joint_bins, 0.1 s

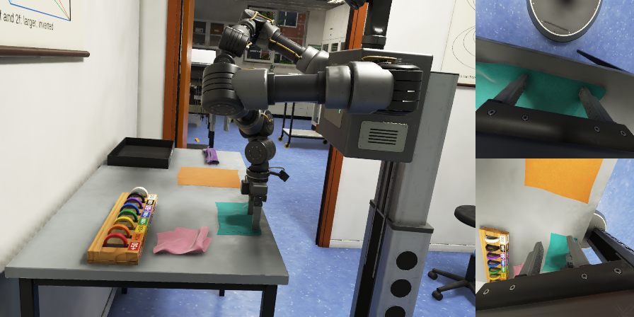R joints 118 24 -113 117 -68 18 58, 468 -169 242, 0 1 -100, -84 -54 -1, 44. L joints 87 -1 -119 118 -65 -17 33, 336 44 14, 1 0 -100, -10 99 0, 95. Torso joints 800. Base. Camera 406 1113 464, -1 -97 -25, -100 -1 9

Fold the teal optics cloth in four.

128 128 128 128 128 128 128 101 128 131 127 131 128 126 128 219 128 128 128 128
